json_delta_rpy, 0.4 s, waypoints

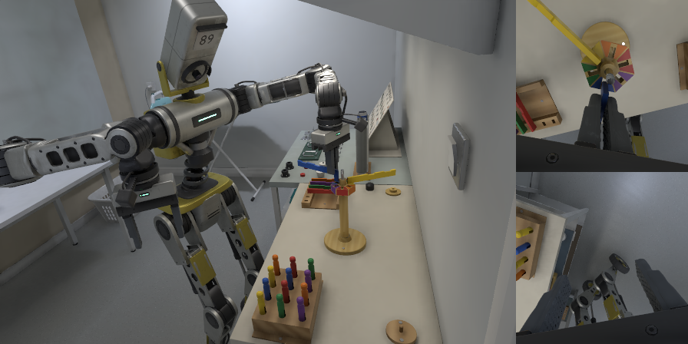R 360 -385 270, 1 -1 -100, -58 -82 0, 74. L 484 102 237, 0 0 -100, -13 -99 0, 5. Base. Camera 910 -649 628, -63 66 -40, 76 64 -13

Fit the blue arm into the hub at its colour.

{"right": {"rotation": {"roll": 0.2, "pitch": 0.3, "yaw": -0.1}}, "left": {"position": {"x": 1.4, "y": -0.1, "z": -9.7}, "rotation": {"roll": -0.1, "pitch": -0.2, "yaw": 0.9}, "grip": 0.00}}
